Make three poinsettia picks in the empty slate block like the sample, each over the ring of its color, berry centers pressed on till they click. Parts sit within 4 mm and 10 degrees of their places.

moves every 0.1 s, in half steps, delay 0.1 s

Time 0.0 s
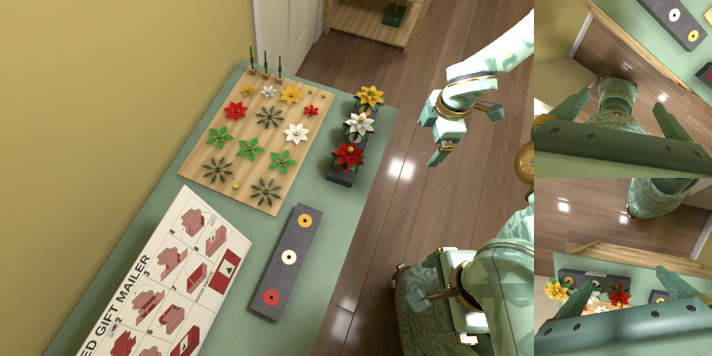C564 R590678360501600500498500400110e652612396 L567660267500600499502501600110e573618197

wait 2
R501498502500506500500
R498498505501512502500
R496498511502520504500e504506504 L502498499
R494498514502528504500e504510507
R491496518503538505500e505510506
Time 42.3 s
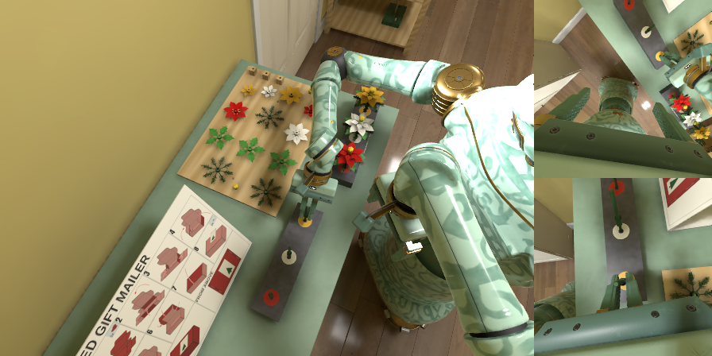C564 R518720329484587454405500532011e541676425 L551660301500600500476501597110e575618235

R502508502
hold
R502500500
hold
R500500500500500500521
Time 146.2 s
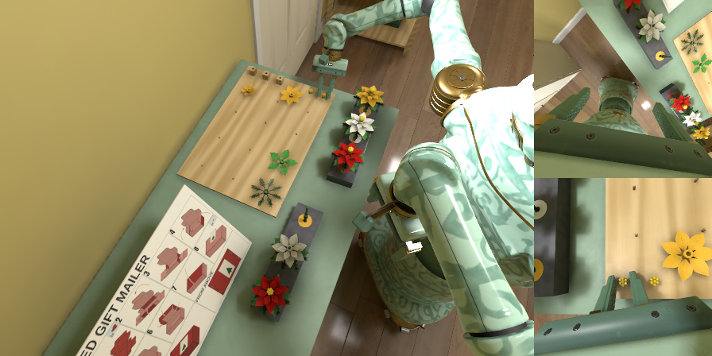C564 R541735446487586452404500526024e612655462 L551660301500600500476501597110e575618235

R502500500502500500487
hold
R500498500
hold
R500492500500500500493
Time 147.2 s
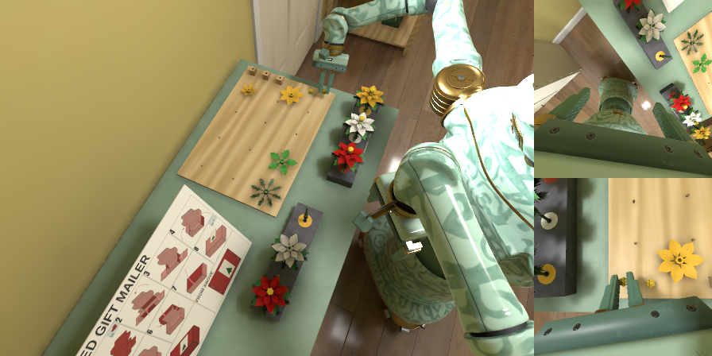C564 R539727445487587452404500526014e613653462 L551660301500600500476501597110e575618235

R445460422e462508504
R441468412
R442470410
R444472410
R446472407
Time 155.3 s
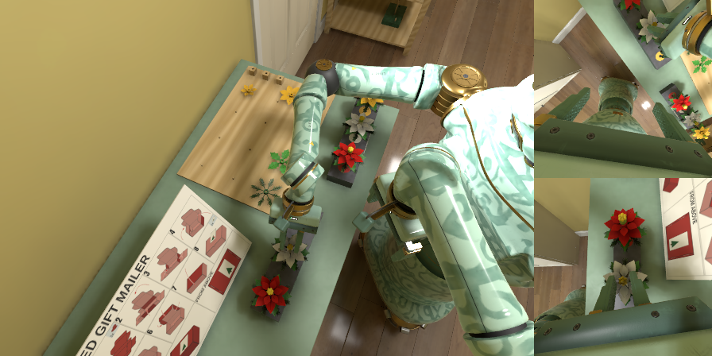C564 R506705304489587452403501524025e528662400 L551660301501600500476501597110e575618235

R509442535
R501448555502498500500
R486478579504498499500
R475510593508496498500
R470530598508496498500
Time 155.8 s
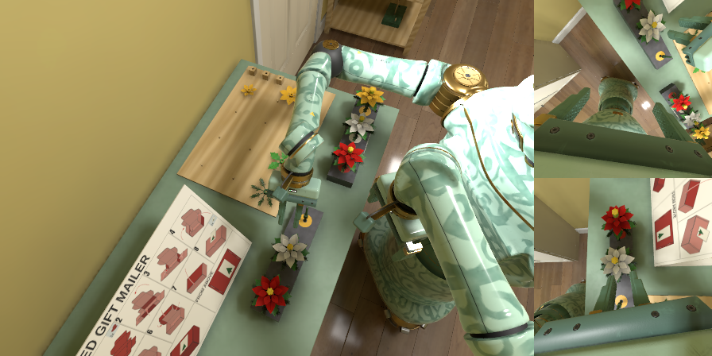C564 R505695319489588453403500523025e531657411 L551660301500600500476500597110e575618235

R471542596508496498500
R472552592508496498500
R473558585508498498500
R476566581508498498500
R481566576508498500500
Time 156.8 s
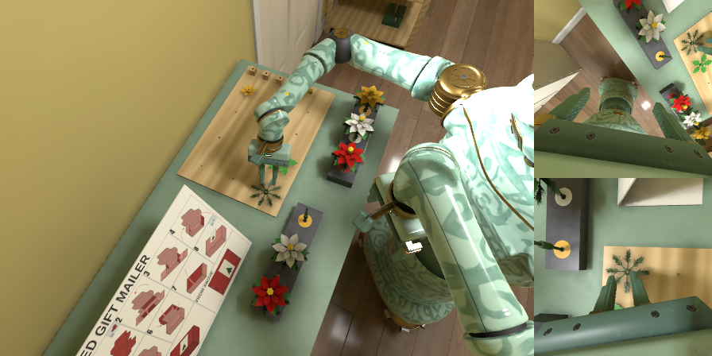C564 R492722358493593463402500518025e543666432 L551660301500600500476501597110e575618235

hold
hold
hold
R499508494
R496520489
R493534485
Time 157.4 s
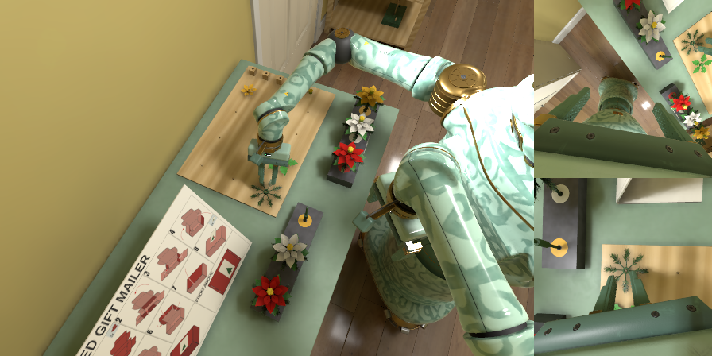C564 R492724358493593463402500518025e543666432 L551660301500600500476501597110e575618235

R492538483
R495534487
R496524493
R500520498
R500514500
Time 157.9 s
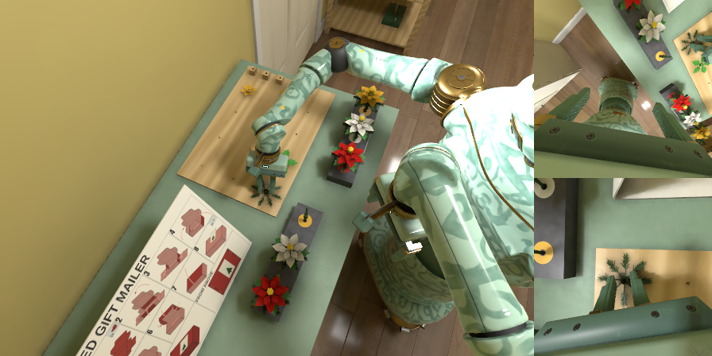C564 R490733354493593463402500518025e541671428 L551660301500600500476501597110e575618235

R502508500
hold
hold
hold
R500502502502498500496
hold
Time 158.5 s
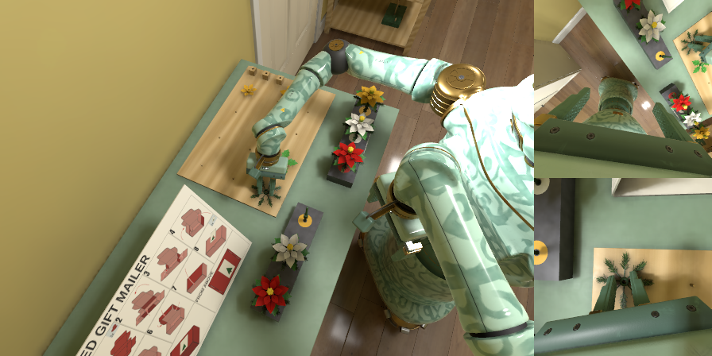C564 R490734354493593463402500519025e541671428 L551660301500600500476501597110e575618235

R502502500500500500500
R502502500
R502502500500500500496
R500500500500500500496
R500500500500500500496
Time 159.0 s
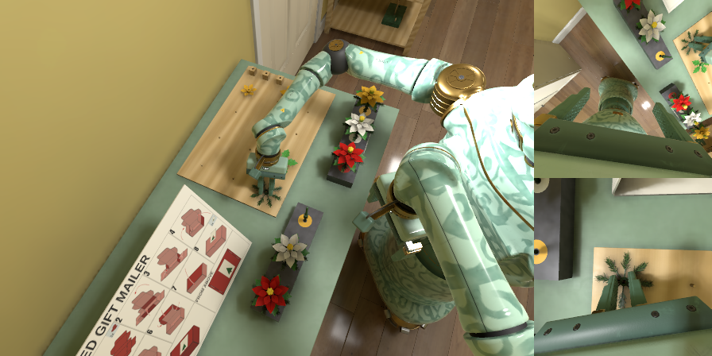C564 R490735354493593463402500518019e541671428 L551660301500600500476501597110e575618235

R500500500500500500496
R502500500500500500496
hold
R502494502
R502486502500500500496
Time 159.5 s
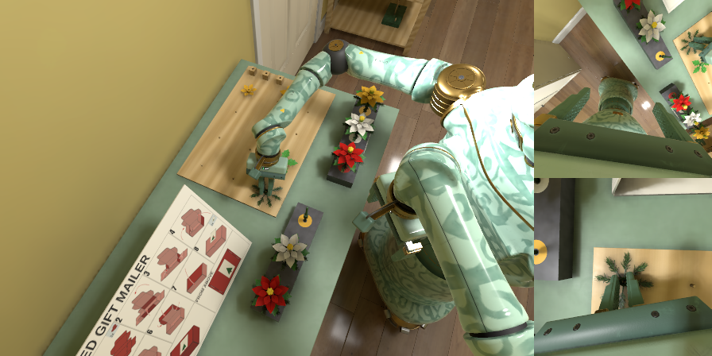C564 R490735354493593463402500518014e541671428 L551660301500600500476501597110e575618235

R502472500
R504458499
R513442495e502468508
R530428489
R546422486
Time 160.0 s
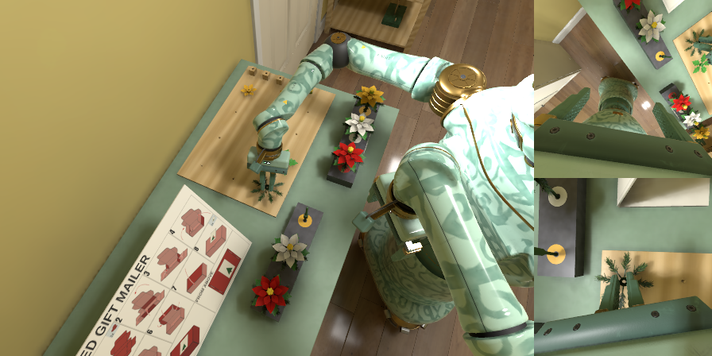C564 R492724354493593463402499518014e542667429 L551660301501600500476501597110e575618235

R558424484500498498500
R565428480500496498500
R573434478
R575446478
R573456478500498498500
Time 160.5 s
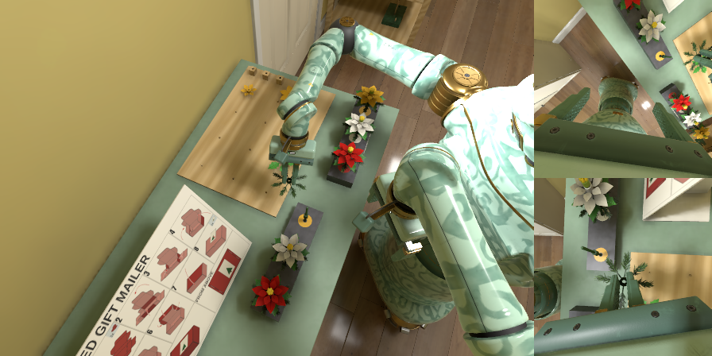C564 R509705349493593463401499517014e544659434 L551660301501600500476501597110e575618235

R562470483
R543482489
R523490493500498500500
R509496496
R504498499
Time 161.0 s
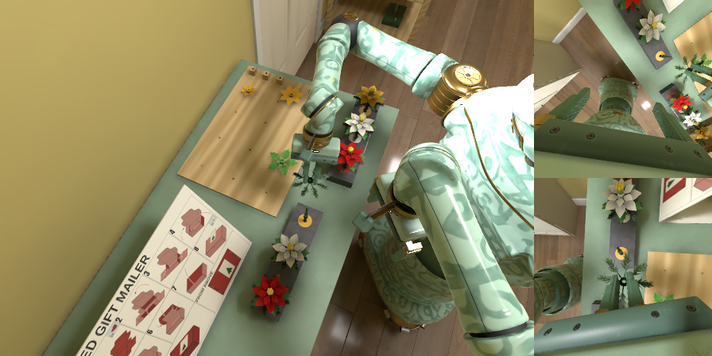C564 R521699346494593463401500515014e545656435 L551660301501600500476501597110e575618235

hold
hold
R499500486500498500500
R495502468
R492502451500496500500
R491502439500492500500
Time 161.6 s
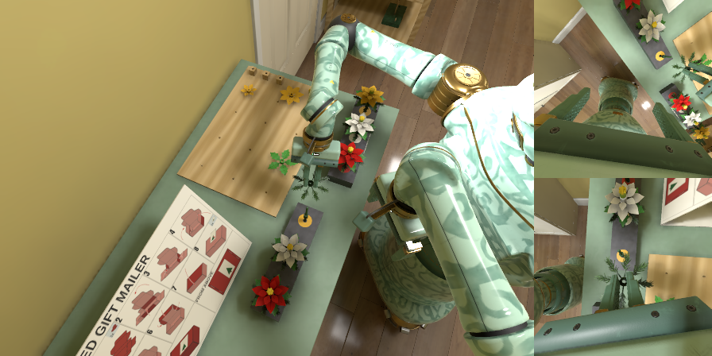C564 R521699343495593463401500514014e543656432 L551660301500600500476501597110e575618235

R492504440500492500500
R494506452
R498508472498498500500
R500512490
R502516498
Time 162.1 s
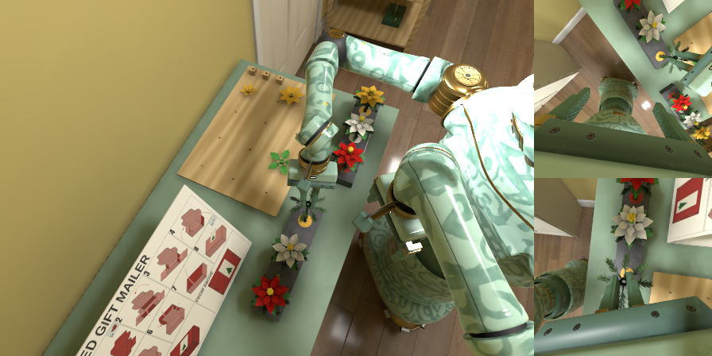C564 R519701330497593463400500509014e535657420 L551660301500600500476501597110e575618235

R500518500
R500526500
R500536502
R502544502
R500544500500500502500
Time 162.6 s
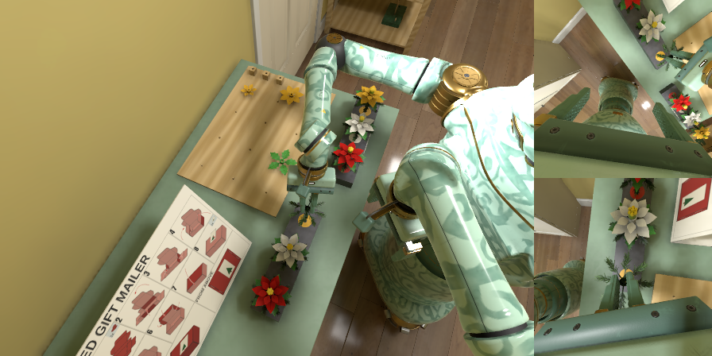C564 R518708329497593463400501509014e535661420 L551660301500600500476501597110e575618235

R502534500e500510500
R502520500
R500508502
R500502502
hold
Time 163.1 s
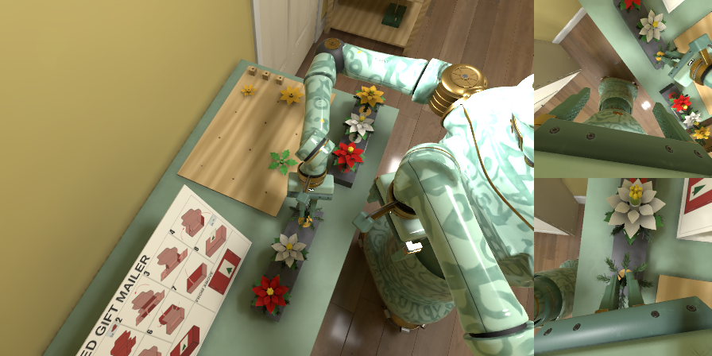C564 R518716329496593463400500509014e536664420 L551660301500600500476501597110e575618235

hold
R502500500500500500511
hold
hold
hold
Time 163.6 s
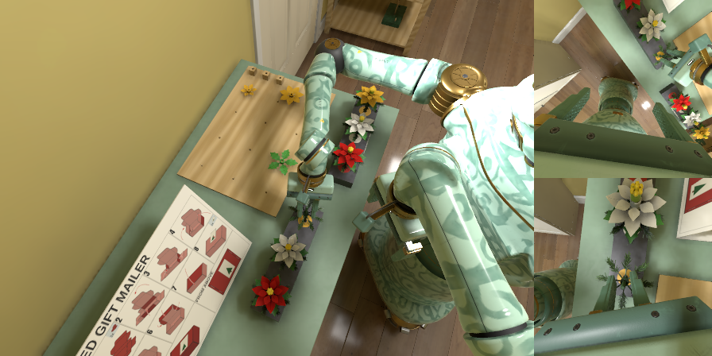C564 R519716329496593463400500509025e536664420 L551660301500600500476501597110e575618235

R500492502
R501482506
R503464514
R503444522
R496438538
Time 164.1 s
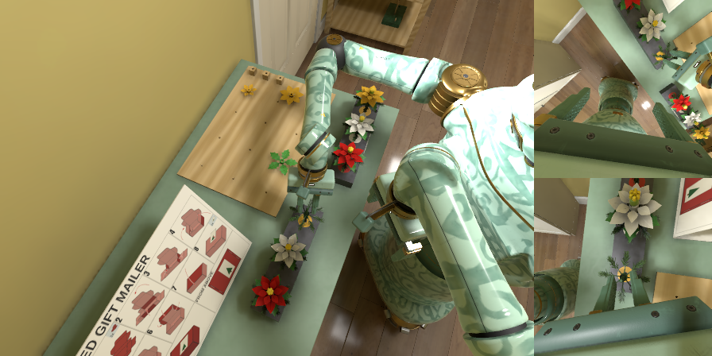C564 R519710331496593463400500509025e536662422 L551660301501600500476501597110e575618235

R481448557498504500500
R464470571494508499500
R453498577494510499500
R449518580494512499500
R454526581494512501500
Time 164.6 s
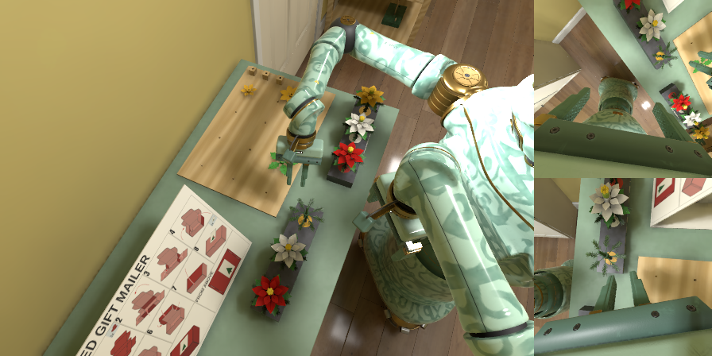C564 R510703348494591459401500515025e544658434 L551660301500600500476500597110e575618235

R465532585494512501500
R479540586494512501500
R492546586495512503500
R501550584495510503500
R506550578496510503500
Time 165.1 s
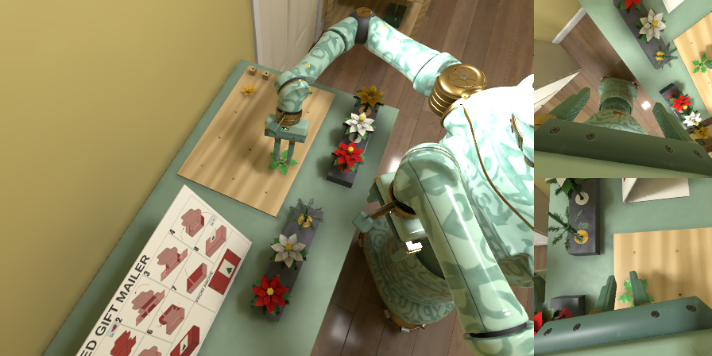C564 R503713371488588455403500526025e558663447 L551660301500600500476500597110e575618235

R507546572496510501500
R508536556496508501500
R506524538
R502512520
R502502508500502500500
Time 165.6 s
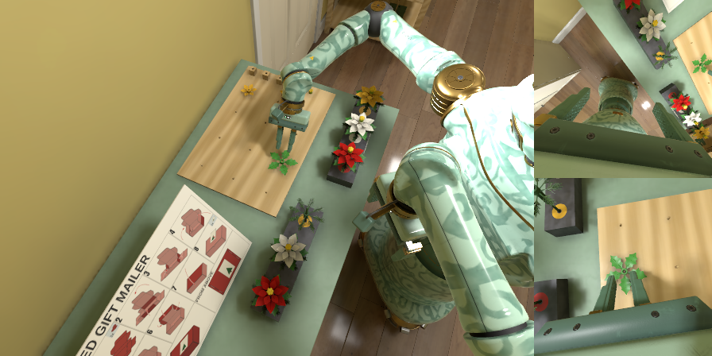C564 R504723386484587453405500532025e570663454 L551660301500600500476500597110e575618235

hold
hold
hold
R498508490
R494518481
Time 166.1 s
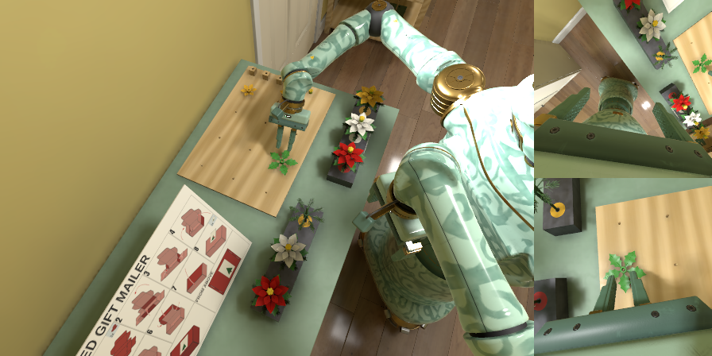C564 R504723387484587453406500533025e571663454 L551660301500600500476501597110e575618235

R492530473
R492534471
R496530480
R498522490e488502492
R501518496
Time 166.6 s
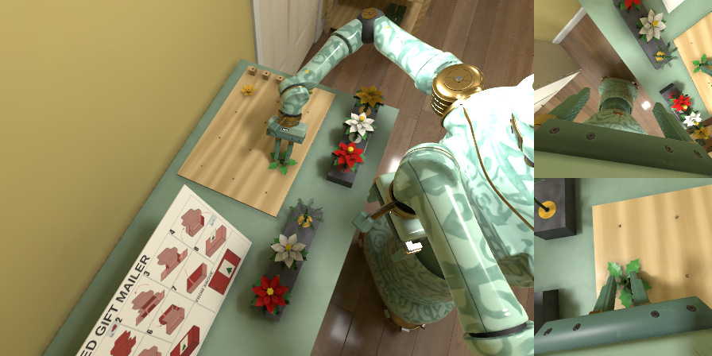C564 R503732381484587453406501533025e565666451 L551660301500600500476501597110e575618235

R502514498
R500510500
hold
hold
R502500502500500500496
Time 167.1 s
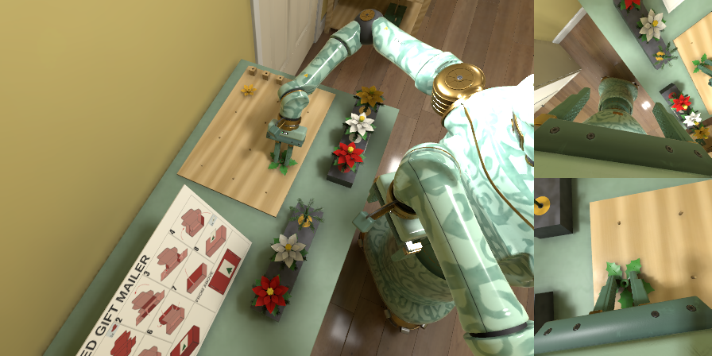C564 R502734380484587453406500533025e564667451 L551660301500600500476501597110e575618235

hold
R502500500500500500496
hold
R500498500500500500496
hold
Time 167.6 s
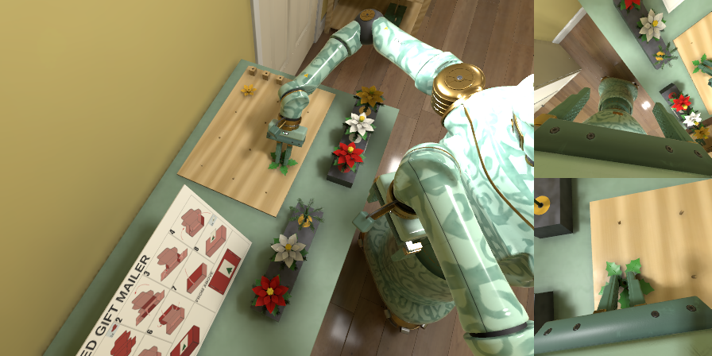C564 R503734380484587453406501533014e564667451 L551660301500600500476501597110e575618235

R500498500500500500496
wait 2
R502488500
R502474500
R503458495
R505442487
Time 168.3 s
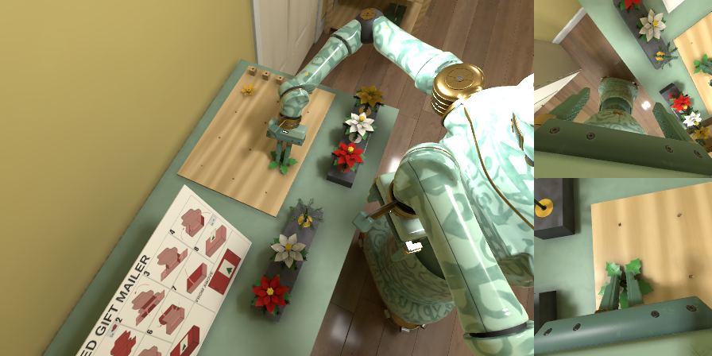C564 R503733380484587453406501533014e565666451 L551660301501600500476501597110e575618235

R513430467500498500500
R521422444
R528422431
R535426423
R542436420
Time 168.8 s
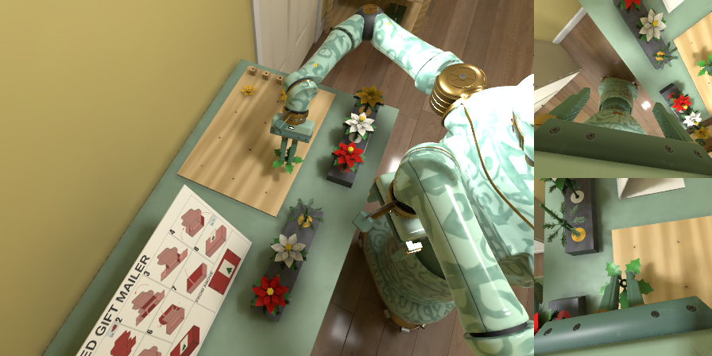C564 R507713369484587453405500532014e563663450 L551660301501600500476501597110e575618235

R548446418498498500500e461484471
R553458421e461484469
R553470430500498500500
R540480449
R526486468
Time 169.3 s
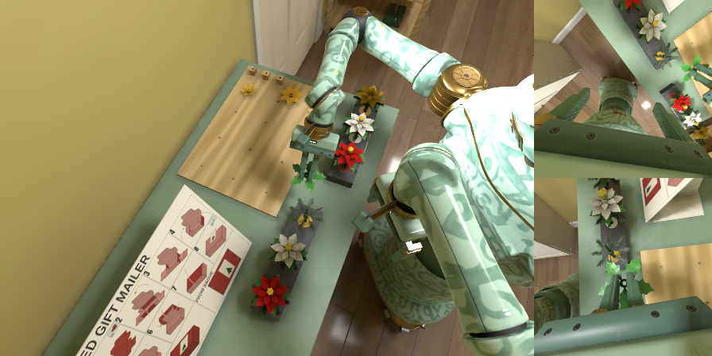C564 R520700349485587453405500531014e553659442 L551660301501600500476501597110e575618235

R513494485
hold
hold
hold
hold
R498500488
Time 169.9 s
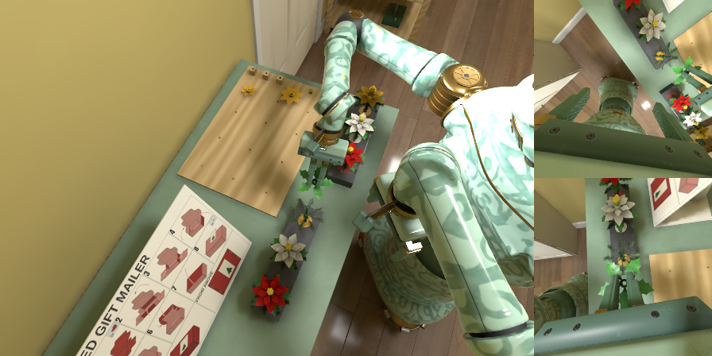C564 R523699345485587453405500531014e550659440 L551660301500600500476501597110e575618235

R493500475
R487502456
R484502444
R482504444
R486504454
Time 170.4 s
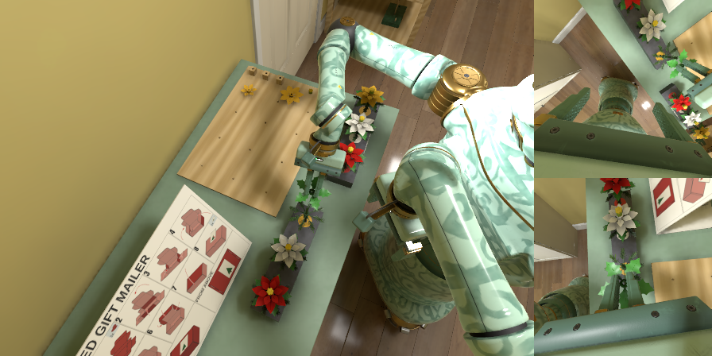C564 R520699336485587453405500531014e543659432 L551660301500600500476501597110e575618235

R492506471
R497510486
R499514496
R500516500
R500520500
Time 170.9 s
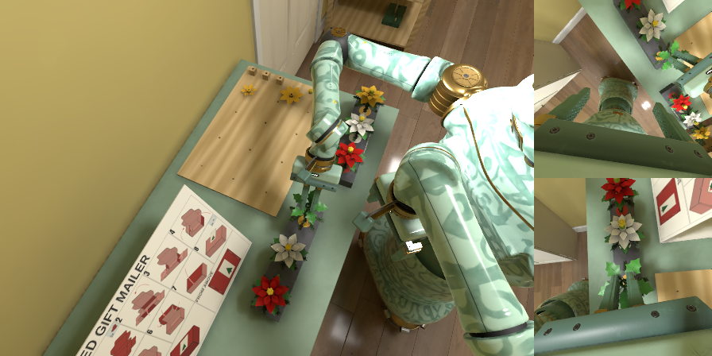C564 R518702329485587453405500531014e538661425 L551660301500600500476501597110e575618235

R500526500
R500534502
R500538502
R500530500
R500518500
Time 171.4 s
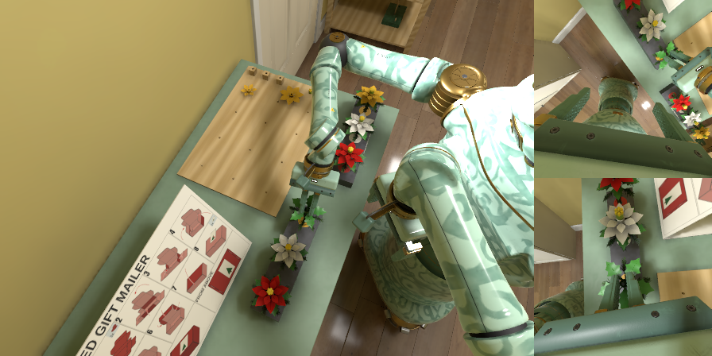C564 R518710329485587453405500531014e539665426 L551660301500600500476501597110e575618235

R502508500
hold
hold
hold
R500498500500500500512
hold
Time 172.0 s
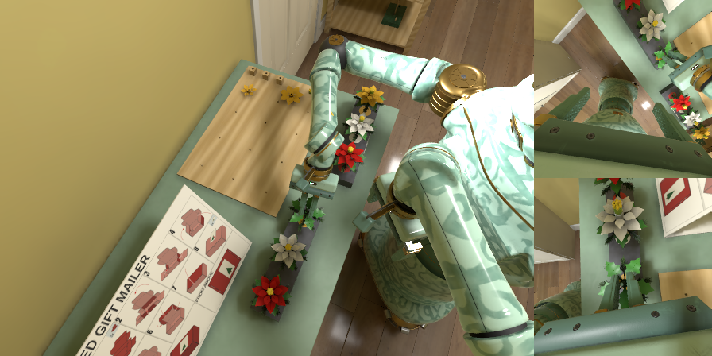C564 R518713329485587453405500531014e539666426 L551660301500600500476501597110e575618235

hold
R502500502
R503494504
R504484507
R508466517
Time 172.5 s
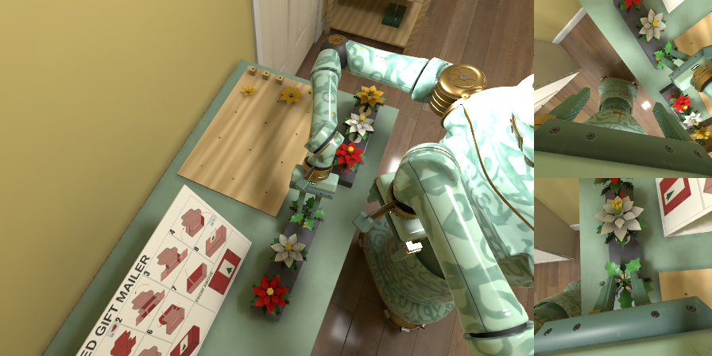C564 R518712329485587453405500531026e539666426 L551660301501600500476501597110e575618235

R512446528e516468525
R504436518500498500500e509462514
R487436486500496500500
R471448451500496500500
R462470426500494500500
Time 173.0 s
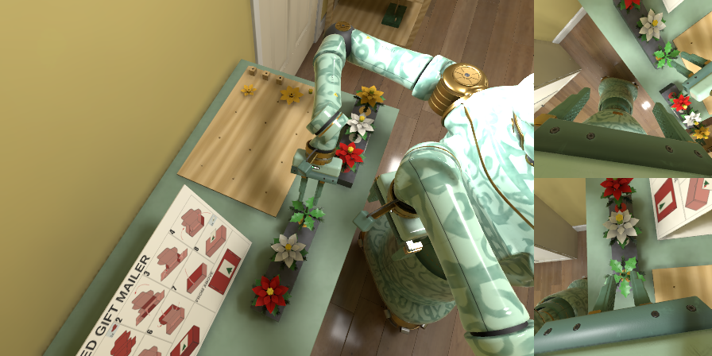C564 R518699332485587452405500530026e540658428 L551660301500600499476501597110e575618235

R460484418500494500500
R463492422500494502500
R470494437
R479496459498498500500
R490498480
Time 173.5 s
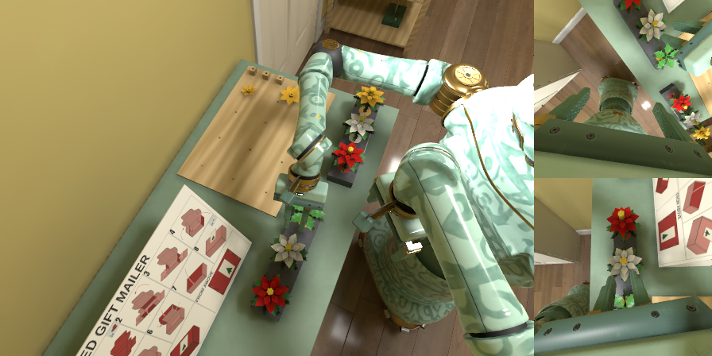C564 R508694312488587452403500525026e531656408 L551660301500600500476501597110e575618235

hold
R500500498500500502500
hold
hold
R499506496
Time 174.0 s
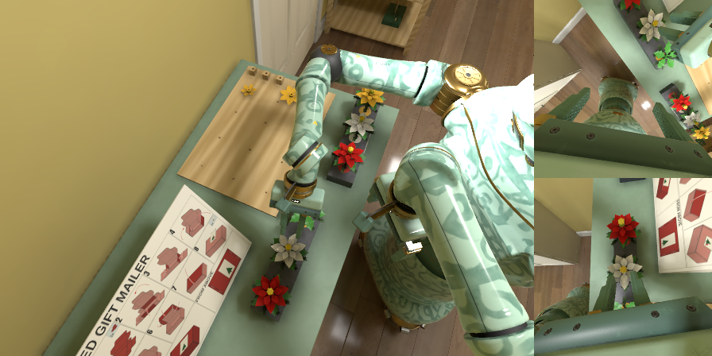C564 R507694309488587452403500524026e530656405 L551660301500600500476501597110e575618235

R498514488
R495524478
R494530473
R495528478
R499520486
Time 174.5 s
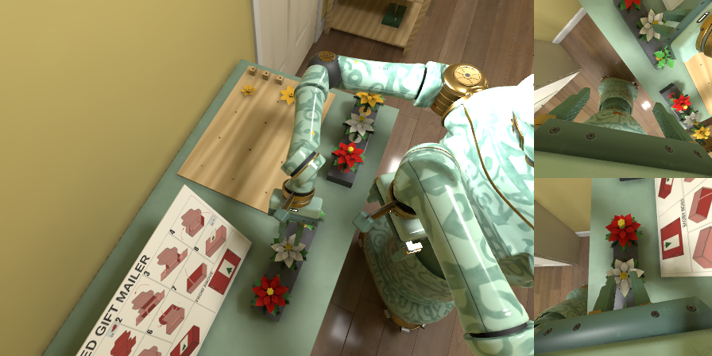C564 R505699305488587452403500524026e529658401 L551660301500600500476501597110e575618235

R499514494
R500514498
R502512500
R502510500
hold
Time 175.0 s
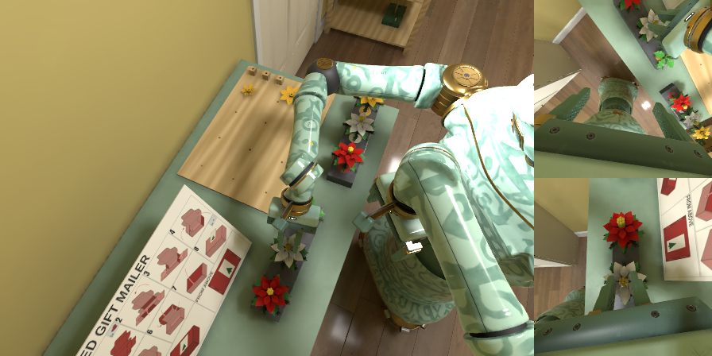C564 R505704303488587452403500524026e528661400 L551660301500600500476501597110e575618235

R500502500
R502500500500500500497
R502500502500500500496
hold
R500498500500500500497
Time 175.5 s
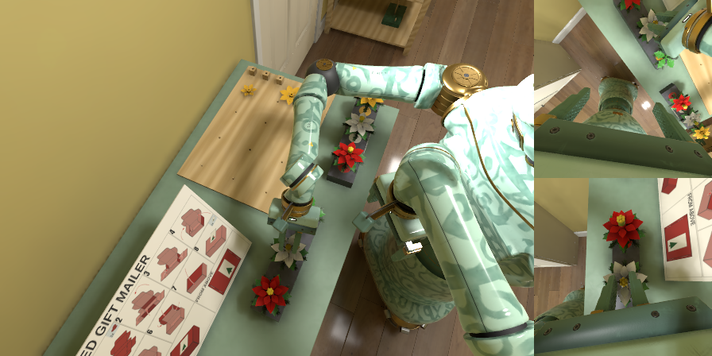C564 R505705303488587452403500524022e528662400 L551660301500600500476501597110e575618235

hold
R502498500500500500497
hold
R502498502500500500497
hold
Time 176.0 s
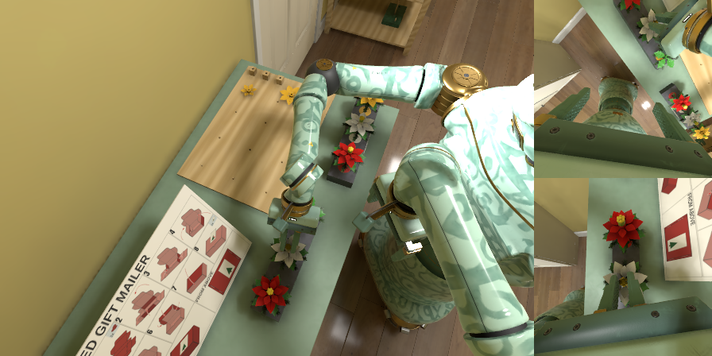C564 R505705303488587452403500524015e528662400 L551660301500600500476501597110e575618235

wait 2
R504500499
R506500501500500500496
R506498501500500500509
R504498501500500500510
hold
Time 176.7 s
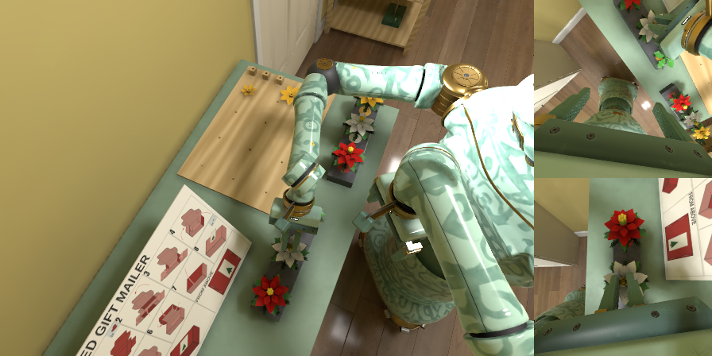C564 R506705303488587452403500524024e528662400 L551660301500600500476501597110e575618235

R500500500
hold
hold
R502498500500500500497
R502498500500500500496
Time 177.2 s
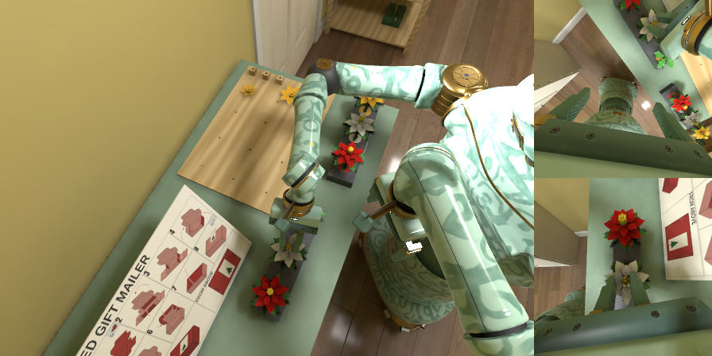C564 R506705303488587452403500524025e528662400 L551660301500600500476501597110e575618235

hold
R500498500500500500497
hold
hold
hold
R502500502500500500509
